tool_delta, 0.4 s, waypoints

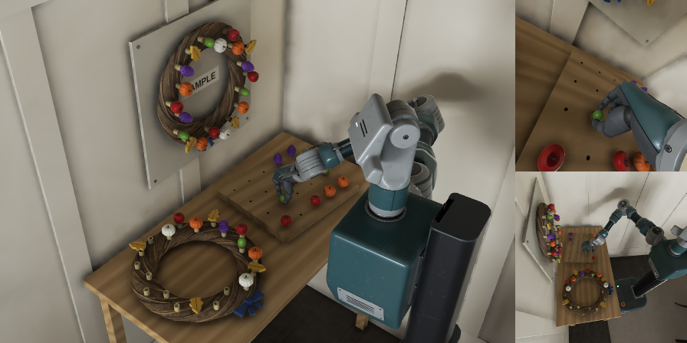R 83 1262 1458, -3 100 1, -51 -2 86, 9, tips 15 28 124, 16 62 125, 6 44 70, -10 40 61, -21 40 56. Base. Camera 1317, 0 62 78, 100 0 0

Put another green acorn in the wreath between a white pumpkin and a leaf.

R501500482500500500491t500506499i501494498m500500497r500501498l500500498 B500500500
